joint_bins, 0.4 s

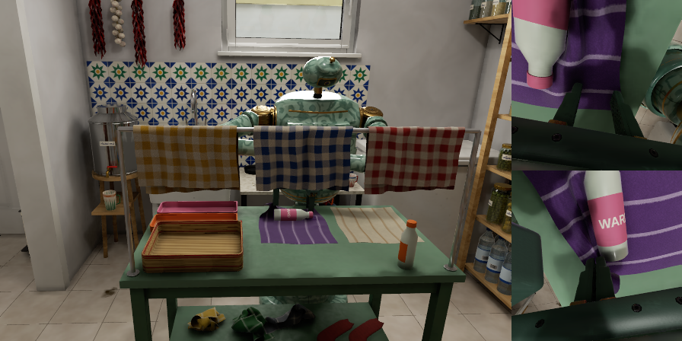R joints 83 53 -87 132 112 -109 24, 363 -200 66, 0 -1 -100, 100 0 0, 2. L joints 78 3 -92 107 107 -115 52, 322 -56 24, -1 1 -100, -100 0 1, 40. Torso joints 300. Base. Camera 1637 -348 596, -95 5 -30, 5 100 2

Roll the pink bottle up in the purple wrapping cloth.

128 128 128 128 128 128 128 6 122 129 126 126 121 129 125 93 128 128 128 128
